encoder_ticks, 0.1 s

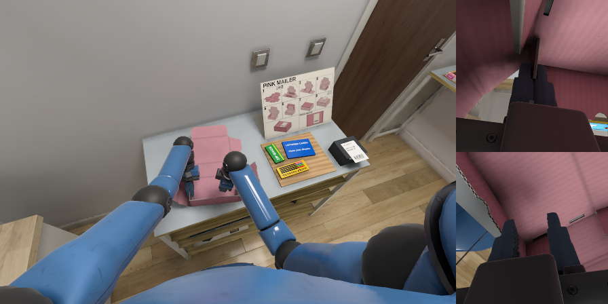R joints -21 5 100 6 -94 -49, 468 -46 105, 13 16 -98, 94 -33 7, 34. L joints -13 36 35 6 -105 10, 477 102 46, -56 2 -83, -4 -100 0, 5. Torso joints 823. Base. Head -8 56. Camera 100 -10 887, 56 -8 -82, -14 -99 0
1814,2102,3186,2114,974,1485,34,1903,2462,2449,2119,852,2167,5,823,0,0,2048,1956,2681

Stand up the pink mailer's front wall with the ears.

1787,2089,3183,2134,955,1351,34,1903,2464,2443,2118,857,2168,0,822,0,0,2048,1956,2681
